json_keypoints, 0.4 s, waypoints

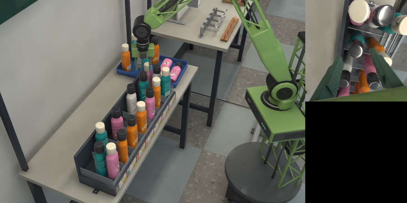R 759 -166 279, 0 0 -100, -99 10 0, 58. Base. Camera 960 1293 1374, -13 -73 -67, -99 17 0
{"arm": {"points": [759.2, -166.4, 398.7, 798.3, -170.4, 278.8, 720.3, -162.2, 278.7]}, "base": [0.0, 0.0, 0.000]}

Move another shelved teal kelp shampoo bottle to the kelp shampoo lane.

{"arm": {"points": [759.1, -166.3, 349.4, 798.1, -170.4, 229.5, 720.2, -162.2, 229.4]}, "base": [0.0, -0.1, 0.000]}
